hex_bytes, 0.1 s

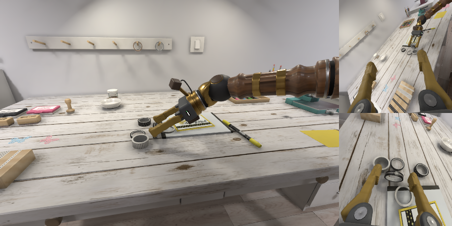R -37 205 402, -84 55 3, 4 0 100, 66. L -313 -44 186, 55 29 78, 75 24 -62, 100. Camera 250, 0 38 92, 100 0 0

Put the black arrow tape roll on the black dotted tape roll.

7EB80881680080080056E800800800800800800000
